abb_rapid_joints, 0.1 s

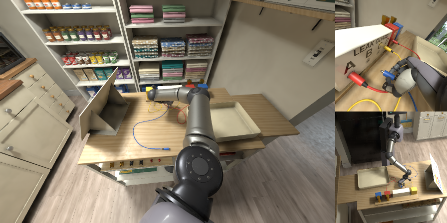R joints 91 76 62 77 57 86 -18, 402 -583 885, 26 -34 -91, -80 -60 0, 4, tips 14 27 90, 15 48 92, 6 38 53, -9 36 48. Torso joints 803. Base. Head -58 49. Camera 91 -69 1473, 34 -56 -75, -85 -52 0
MoveAbsJ [91.3,76.0,62.3,77.4,57.1,86.1,-17.9], vmax, fine, tool0;
g_MoveTo 3.7;
Set_thumb [14.3,26.7,90.3];
Set_index [15.4,47.9,92.2];
Set_middle [5.8,38.1,52.8];
Set_ring [-8.6,36.0,47.6];
Set_torso [802.8];
Set_base [0.0,0.0,0.0];
Set_head [-58.4,48.8];

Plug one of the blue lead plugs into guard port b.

MoveAbsJ [87.7,73.6,66.1,71.4,57.2,85.3,-19.3], vmax, fine, tool0;
g_MoveTo 0.0;
Set_thumb [14.8,32.3,88.1];
Set_index [16.1,42.0,89.1];
Set_middle [5.8,38.2,52.7];
Set_ring [-8.6,35.9,47.7];
Set_base [0.0,-0.1,0.0];
